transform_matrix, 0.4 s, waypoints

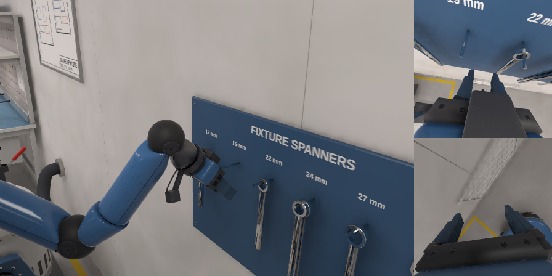R 521 -216 896, 39 0 -92, -65 -71 -27, 94. L 646 -117 1332, 68 1 -73, 1 -100 0, 40. Camera 154 -706 1732, 57 75 -33, 80 -60 0
right matrix: 0.659 -0.646 0.386 0.521 -0.700 -0.714 -0.001 -0.216 0.276 -0.270 -0.922 0.896; gripper: 0.094
left matrix: 0.729 0.006 0.685 0.646 0.001 -1.000 0.008 -0.117 0.685 -0.005 -0.729 1.332; gripper: 0.040

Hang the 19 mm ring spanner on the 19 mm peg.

right matrix: 0.659 -0.646 0.387 0.521 -0.700 -0.714 0.000 -0.216 0.276 -0.270 -0.922 0.896
left matrix: 0.744 0.003 0.668 0.647 0.001 -1.000 0.003 -0.191 0.668 -0.001 -0.744 1.334
